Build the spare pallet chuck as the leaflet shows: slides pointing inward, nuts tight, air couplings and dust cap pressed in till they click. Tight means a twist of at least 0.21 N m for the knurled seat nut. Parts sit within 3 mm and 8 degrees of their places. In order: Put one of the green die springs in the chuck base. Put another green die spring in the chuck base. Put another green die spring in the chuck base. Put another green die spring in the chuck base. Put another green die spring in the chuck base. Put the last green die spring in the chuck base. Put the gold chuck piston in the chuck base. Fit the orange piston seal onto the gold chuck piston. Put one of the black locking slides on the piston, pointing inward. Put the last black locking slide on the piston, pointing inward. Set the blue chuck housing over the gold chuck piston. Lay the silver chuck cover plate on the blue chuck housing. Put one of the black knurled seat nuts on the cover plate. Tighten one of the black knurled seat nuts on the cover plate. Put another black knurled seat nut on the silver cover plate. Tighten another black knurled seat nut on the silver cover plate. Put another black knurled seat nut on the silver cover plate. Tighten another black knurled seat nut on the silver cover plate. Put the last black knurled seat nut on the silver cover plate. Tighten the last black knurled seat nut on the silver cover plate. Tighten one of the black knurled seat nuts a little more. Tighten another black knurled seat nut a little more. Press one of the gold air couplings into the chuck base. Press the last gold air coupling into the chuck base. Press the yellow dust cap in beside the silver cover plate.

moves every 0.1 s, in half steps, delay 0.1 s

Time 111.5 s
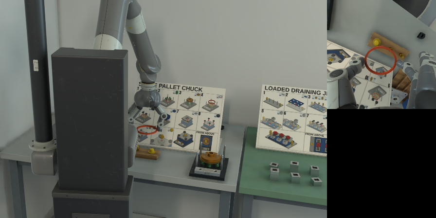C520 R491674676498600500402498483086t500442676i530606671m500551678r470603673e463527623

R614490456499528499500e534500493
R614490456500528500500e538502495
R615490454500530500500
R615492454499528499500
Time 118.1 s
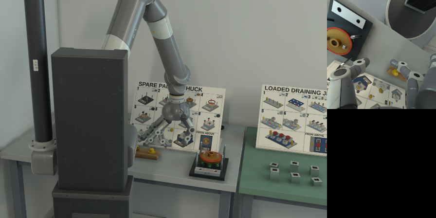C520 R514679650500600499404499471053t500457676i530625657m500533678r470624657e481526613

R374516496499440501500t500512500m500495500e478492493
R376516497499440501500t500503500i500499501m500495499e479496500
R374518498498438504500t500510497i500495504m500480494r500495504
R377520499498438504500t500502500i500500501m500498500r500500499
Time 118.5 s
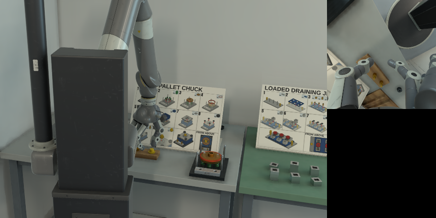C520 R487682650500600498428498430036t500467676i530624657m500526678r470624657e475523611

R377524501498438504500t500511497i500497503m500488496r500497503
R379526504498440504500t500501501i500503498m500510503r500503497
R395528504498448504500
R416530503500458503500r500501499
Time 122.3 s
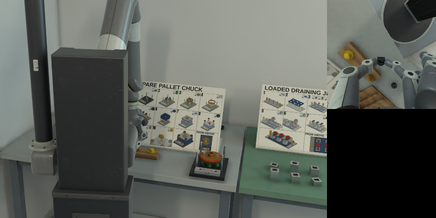C520 R473687652499600498422498438018t500477676i530607670m500518678r470609669e470525617

R599478505500588497500
R599480505501588499500
R599480502501588499500
R599480502501588499500
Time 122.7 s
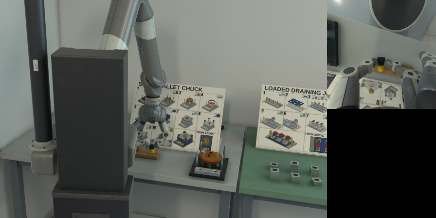C520 R497681652499600500400499510018t500477676i530605671m500518678r470606670e475524613

R598480503501588499500
R599480505501586499500
R599482505501586499500
R599484502503588500500e515516522
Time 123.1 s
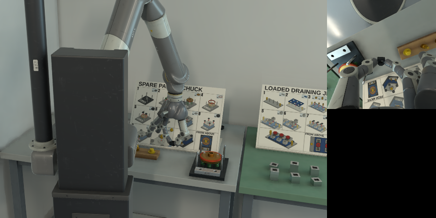C520 R519677653500600501429499570018t500477676i530605671m500518678r470606670e480526614

R595492497503588500500
R589502494503586500500
R580518492503578500500
R564530490503566500500
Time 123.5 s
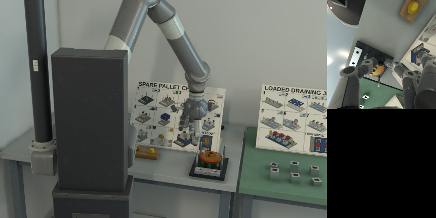C520 R540675652500600503489497599018t500477676i530605671m500518678r470606671e484530619

R537532490501542501500
R514528495501516499500
R503516497501504499500
hold
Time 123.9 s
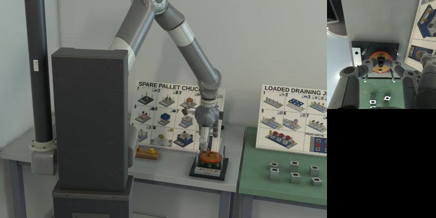C520 R550682650501600504523496597018t500477676i530605671m500518678r470606671e491536625

R499500501
hold
hold
hold
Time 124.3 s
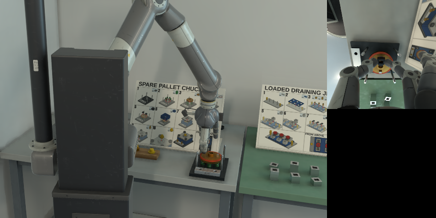C520 R549682650501600504523495597018t500477676i530605671m500518678r470606671e491536625

R501510501499500501500
R501520501497502503500
R501522501
R501518501
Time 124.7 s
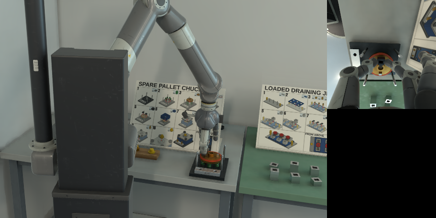C520 R550685651499600503524497597018t500477676i530605671m500518678r470606671e492538626

R500510500
hold
hold
Rt500502499m500497499
Rt500499500m500499500
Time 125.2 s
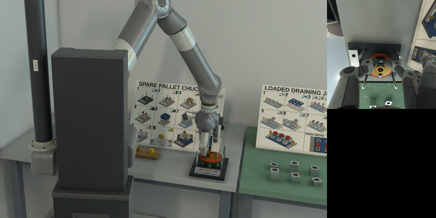C520 R550687651500600503524497597018t500477676i530605671m500518678r470606671e493539627

Rt500498500m500502500
Rt500497500m500503500
Rt500496500m500504500
hold
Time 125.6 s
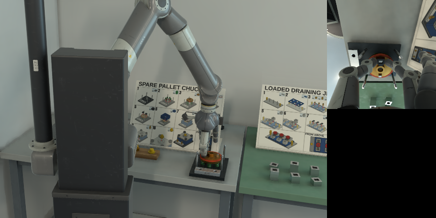C520 R550687651500600503524497597020t500476676i530605671m500519678r470606671e493539627

Rt500496500
hold
R499496499
R500486500t500497501
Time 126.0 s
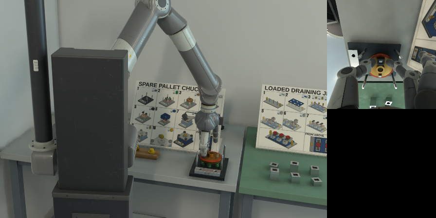C520 R550687651500600503524497597027t500472675i530605671m500523678r470606671e493539627

R500468500t500500501i500506496m500502500r500506496
R500448500t500502501i500511493r500512492
R500434500t500502500i500512492r500513491
R500432500i500510493r500511492
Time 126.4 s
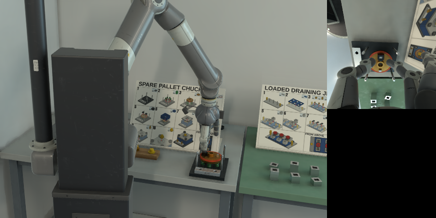C520 R550678651500600504524497597029t500472676i530612666m500524678r470613666e490536625

R500444500i500508494r500508493
R500462500i500506495r500506495
R501480501i500505496
Ri500504497
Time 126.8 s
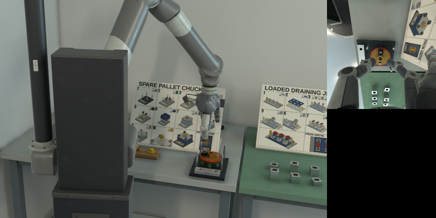C520 R550667650500600504524497597028t500473676i530621659m500525678r470623658e485530619

R500500500
hold
hold
B502500496
B506500485
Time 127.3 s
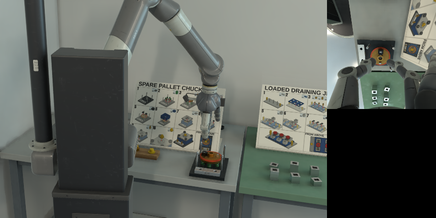C520 R550667651500600503524497597028t500473676i530625657m500525678r470624657e484530619

B513500469
R503500500 B520499454
B525499442
B527498436
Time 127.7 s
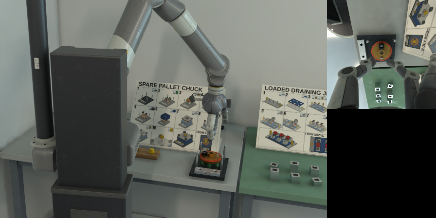C520 R558667647500600503533497595028t500473676i530625657m500525678r470624657e490530622

B529498431
R500500497 B529498433
B527498439
B523499447
